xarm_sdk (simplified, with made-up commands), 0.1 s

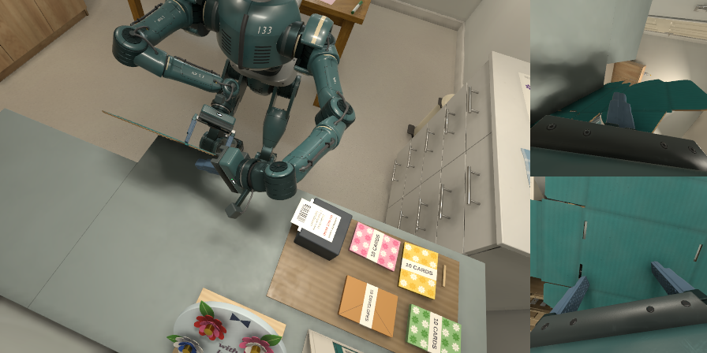R 459 18 14, 95 8 -30, 18 -92 35, 110. L 604 98 182, -6 -90 -43, -2 -43 90, 0. Base. Camera 873 302 741, -47 -9 -88, -37 93 10
right.set_servo_cartesian([459.4, 18.4, 13.9, 131.2, -62.6, 56.7])
right.set_gripper_position(849)
left.set_servo_cartesian([603.8, 98.4, 181.5, 115.8, 0.5, -3.6])
left.set_gripper_position(0)
base.move(0.0, 0.0, 0.0)

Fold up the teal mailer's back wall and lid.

right.set_servo_cartesian([467.4, 17.9, 12.4, 137.3, -61.9, 52.8])
right.set_gripper_position(850)
left.set_servo_cartesian([605.3, 93.2, 179.5, 115.6, 0.5, -3.6])
base.move(0.0, 0.1, 0.0)
